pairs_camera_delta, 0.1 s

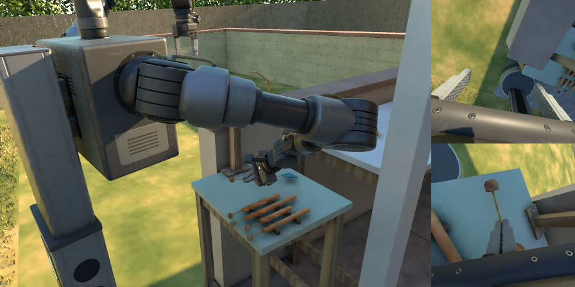R 111 126 1073, -48 46 75, -25 -89 38, 1. L -121 -371 1261, 5 91 40, 64 28 -72, 110. Base. Camera 631, -5 -91 -40

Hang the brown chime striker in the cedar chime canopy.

R: position x=+3 y=-25 z=-14 rotation rx=-4.5 ry=-2.8 rz=+7.1 grip=-1 | L: position x=+0 y=+0 z=+0 | base forward=+0 left=+0 turn_left=+0.0
